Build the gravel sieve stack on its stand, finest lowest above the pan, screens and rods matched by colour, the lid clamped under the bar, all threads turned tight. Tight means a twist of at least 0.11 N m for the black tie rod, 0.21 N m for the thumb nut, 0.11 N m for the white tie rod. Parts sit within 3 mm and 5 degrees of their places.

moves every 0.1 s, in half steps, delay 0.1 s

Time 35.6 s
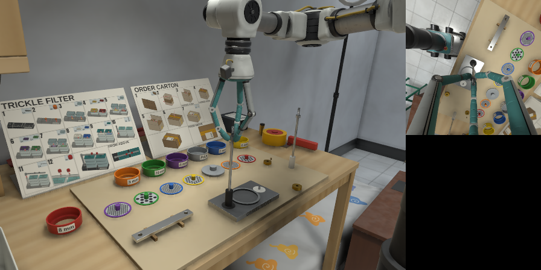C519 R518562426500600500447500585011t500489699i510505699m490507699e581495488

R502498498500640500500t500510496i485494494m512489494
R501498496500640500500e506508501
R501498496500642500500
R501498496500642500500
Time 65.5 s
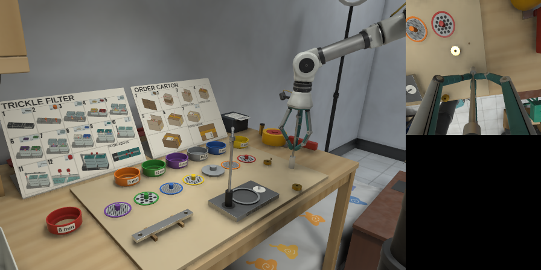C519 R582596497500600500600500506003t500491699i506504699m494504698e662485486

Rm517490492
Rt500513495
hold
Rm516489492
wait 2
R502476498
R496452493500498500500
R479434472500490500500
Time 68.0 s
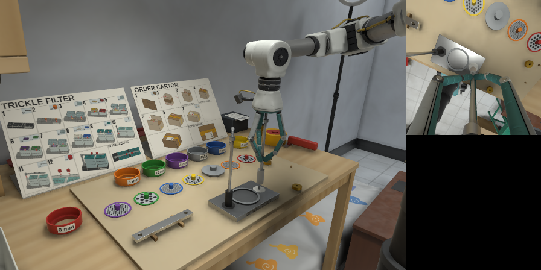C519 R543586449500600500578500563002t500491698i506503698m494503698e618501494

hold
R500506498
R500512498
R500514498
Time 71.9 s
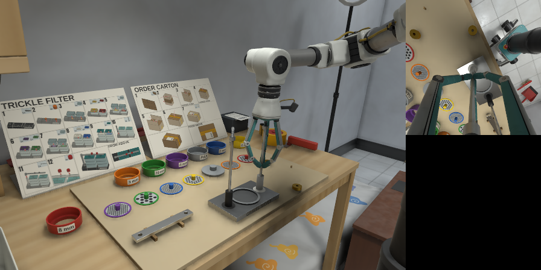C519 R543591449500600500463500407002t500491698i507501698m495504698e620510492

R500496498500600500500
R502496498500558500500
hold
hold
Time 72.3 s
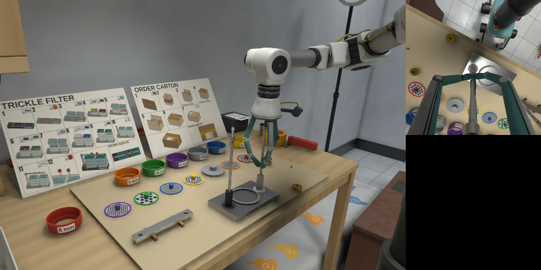C519 R543591449500600500421500439002t500491698i506502698m494503698e621512491

hold
hold
R502496498500498498500t500507498i490496496m507492496
R502490498500494498500t500499500i500500501m501500500
R501462496500480500500i501500500m499500500
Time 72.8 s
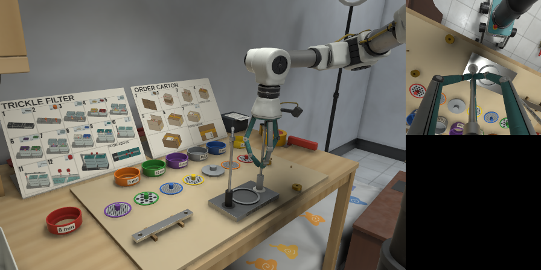C519 R543591449500600500420500440003t500491698i506502698m494503698e621512491

R501428496500466500500t500498500i501501500m499500500
R499392496500456500500t500498500i501501499m499500499
R502372498500452500500t500497500i502502500m498501500
R500370498500450500500t500495500i506504500m493504500
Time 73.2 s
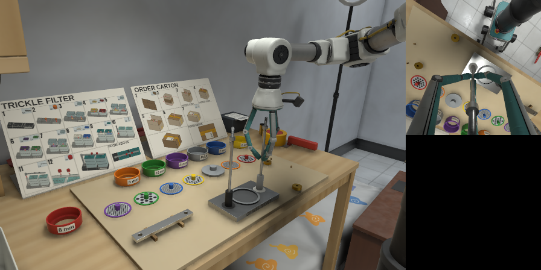C519 R543582449500600500429500429007t500488699i508503699m492505699e620509492

R502384498500446500500t500495501i506504501
R501420496500422500500i505504501m495503501e498464509
R501456496502396500500e499472506
R502482498502374500500t500499500
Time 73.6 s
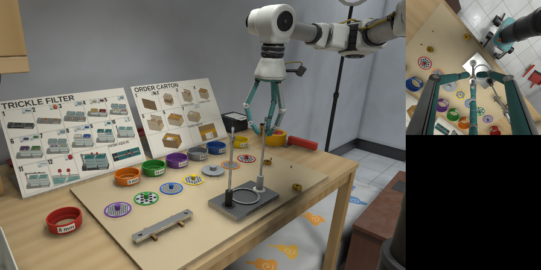C519 R543564449499600500455499411021t500483699i514508699m485508699e618502494

R502494498502364500500
R502496498500360498500
R499498496500360500500
R499498496500360500500
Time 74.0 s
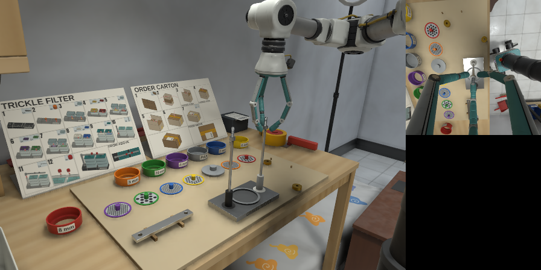C519 R543562449500600500524500403023t500482699i515509699m484509700e618500494

R499498496500360500500
R502498498500360500500
R502498498500360500500e513486503
R502498498500360500500
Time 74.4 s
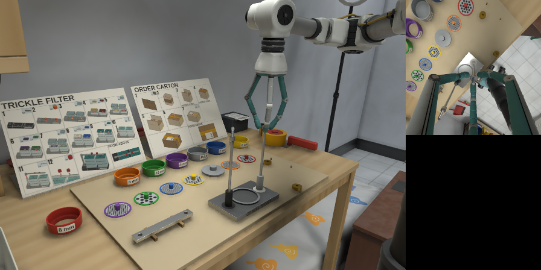C519 R543562449500600500585500448023t500482699i515509699m484509700e618499494

R501498496500360500500
R501498496500360500500
R499498496500360500500
R500498498500360500500
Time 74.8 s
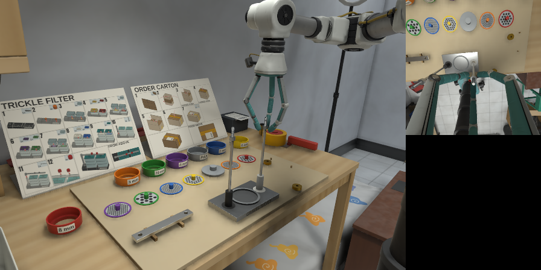C519 R543562449500600500598500522023t500482699i515509699m484509700e618498495

R500498498500360500500
R502498498500360500500
R502496498500360500500
R502496498500360500500e513488503
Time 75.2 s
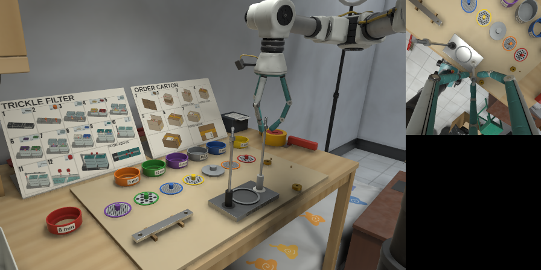C519 R543562449500600500554500584023t500482699i515509699m484509700e618497495

R501498496500360500500
R501498496500358500500
R501498496498358500500
R502498498498360500500
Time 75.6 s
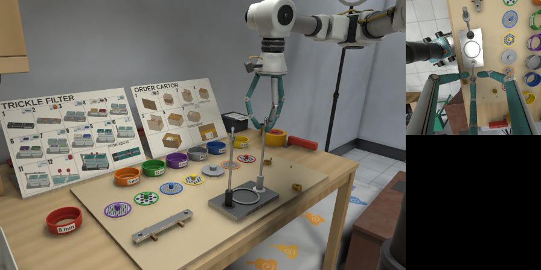C519 R543562449500600500480500598023t500482699i515509699m484509700e618496495

R502498498500360500500
R502498498500360500500
R499498496500360500500t500503500i498499500m503499500e511488504
R499498496500360500500t500505500i496498500m505498500
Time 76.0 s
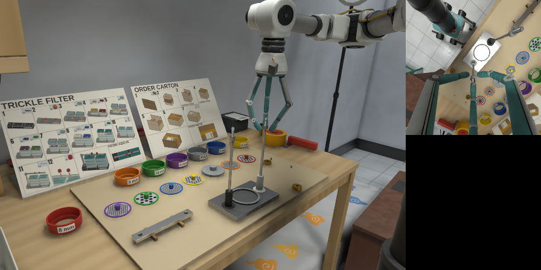C519 R543562449500600500417500556023t500482699i515509699m484509700e618495495

R500496498500368500500t500505500
R502498498500404500500t500501500i499500500m501499500
R502498498500456500500t500505498i494496497m507496497
R501498496500524500500t500511496i486492494m514492494
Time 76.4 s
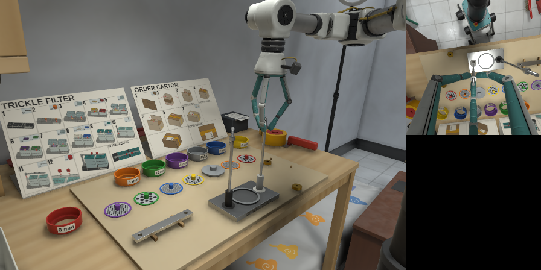C519 R543562449500600500401500487015t500486700i512507700m488507700e618494495

R501498496500582500500t500511496i486491494m515492494
R501496496500618500500
R501496496502634500500i486493495m513491495
R501496496502638500500i485495495m512490495
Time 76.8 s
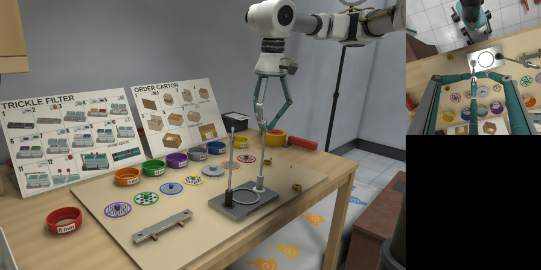C519 R543562449500600500401500515011t500488698i511505699m491507699e618495495

R499496496500640500500e506500499
R499496496500642500500
R500496498500642500500
R502496498500642500500
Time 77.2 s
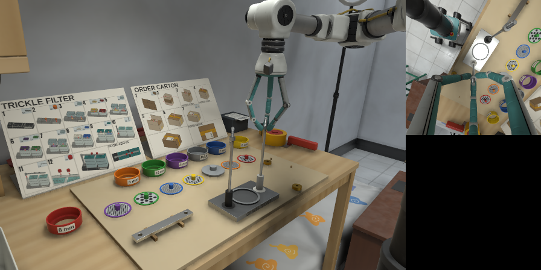C519 R543562449500600500439500579011t500488698i511506699m490506699e618495495

R501496496500642500500
R501496496500640500500
R501496496502640500500
R500496498502640500500e511500502
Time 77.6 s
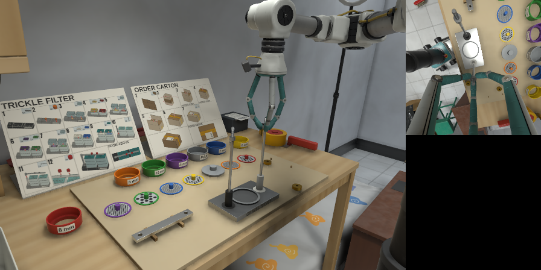C519 R543562449500600499513501599011t500488698i511506699m490506699e618496495

R501498496502642500500
R502496498500642500500
R501496496500642500500
R502496498500642500500i485496495m512490494
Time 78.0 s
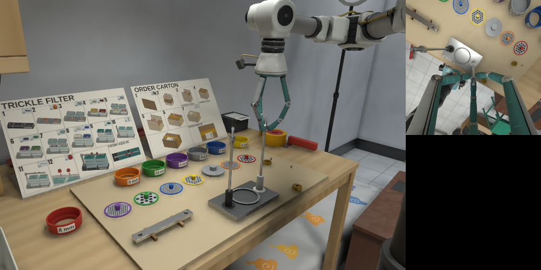C519 R543562449500600500579500562011t500488698i511506699m490506699e618497495

R501496496502642500500
R501496496502640500500e506498501
R501496496500640500500
R501496496500640500500
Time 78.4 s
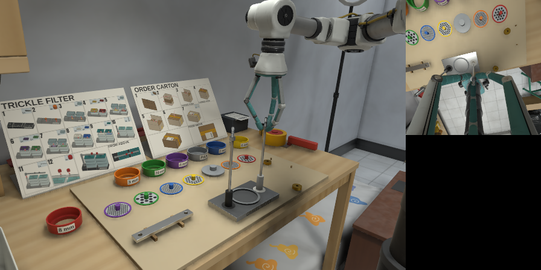C519 R543562449500600500599500488011t500488698i510506699m489506699e618498495

R502496498500642500500
R501496496500642500500
R499496496500642500500i486493495m515492494
R501498496500640500500
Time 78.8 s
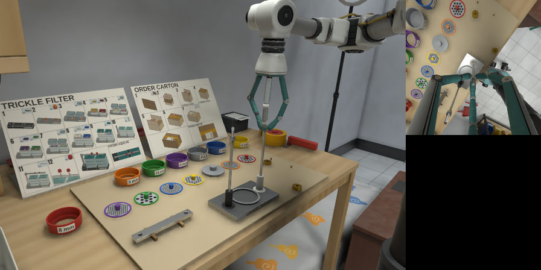C519 R543562449500600500563500422011t500488698i509507699m489505699e618499494

R499496496500640500500t500510496i486492494m516492493
R501496496500642500500t500511496
R501496496500642500500i484491493m517491493e506500499
R501496496500642500500
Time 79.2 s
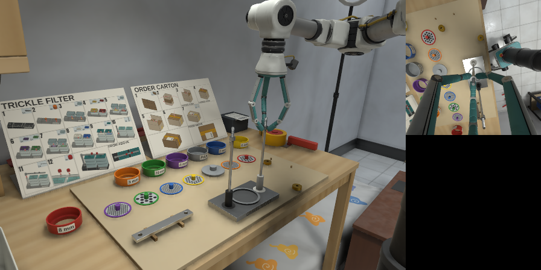C519 R543562449500600500490500401011t500488698i510507699m489505699e618501494

R499496496500634500500t500512496
R499496496500598500500i483491493m518491493
Rm518490492
Rt500513496i482491492
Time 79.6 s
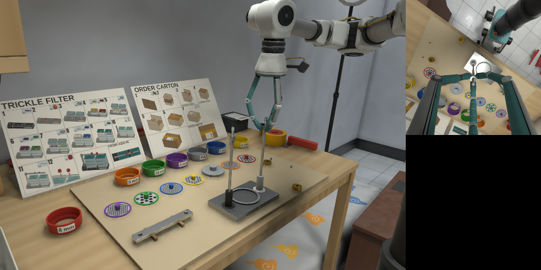C519 R543562449500600500426500433011t500488698i510506699m490506699e618501494

hold
Rt500510497i485494494m515491494
Rt500509497i486495495m513492495
Rt500505499i493497498m507496498
R502496498500498500500t500501500i500499500m501500500
